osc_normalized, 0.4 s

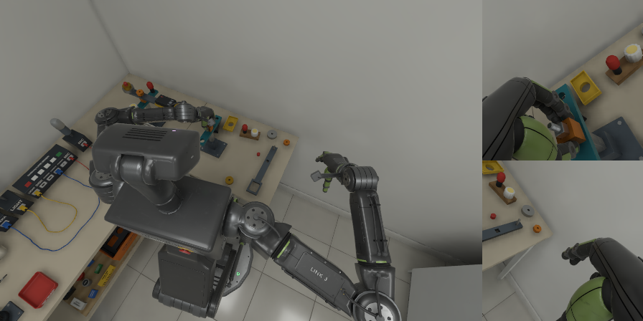R 300 -411 305, 0 0 -100, 97 26 0, 96, tips 15 -12 123, 23 106 124, 6 106 125, -10 40 66, -21 39 60. L 477 100 190, 1 -1 -100, -99 15 -1, 20, tips 16 -26 124, 24 -61 126, 6 -62 125, -10 -42 56, -22 -42 51. Base. Camera -96 -225 1017, 46 14 -88, 27 -96 -1

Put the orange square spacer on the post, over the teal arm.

[0.000, 0.000, 0.000, 0.000, 0.000, 0.000, -1.00, 0.000, 0.000, 0.000, 0.000, 0.000, 0.000, 0.000, 0.000, 0.000, 0.000, 0.000, 0.000, 0.000, 0.000, 0.000, 0.000, 0.000, 0.000, 0.000, 0.000, 0.000, 0.07, -0.008, 0.172, 0.020, 0.008, -0.155, 0.013, 0.005, -0.143, 0.014, 0.001, 0.001, 0.020, 0.002, 0.007, 0.008, 0.000, 0.000, 0.000]
